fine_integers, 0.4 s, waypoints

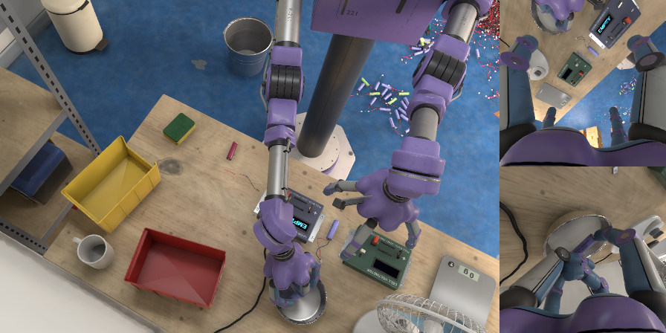R 896 -100 64, 38 39 -84, 57 61 55, 0, tips 0 18 151, 45 -2 182, 0 -24 111, -36 -2 180. L 738 6 325, 0 0 -100, -44 -90 0, 195, tips 0 110 179, 110 0 179, 0 -110 179, -110 0 179. Camera 1073 -272 1261, -40 -2 -91, -15 99 5
89578,-9990,6363,10405,26185,7785,0,0,1808,15148,4523,-210,18231,-1,-2414,11066,-3618,-165,17989,73764,597,32487,-30580,7152,-10,19540,0,10978,17881,10986,1,17877,-2,-10986,17877,-10986,1,17877

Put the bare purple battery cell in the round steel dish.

89690,-9820,5539,10366,26115,7729,0,0,2287,14514,4172,-189,18111,-1,-2623,11383,-3286,-156,17869,73755,613,32479,-30584,7157,-6,19540,0,10979,17881,10987,1,17877,-2,-10987,17877,-10987,1,17877
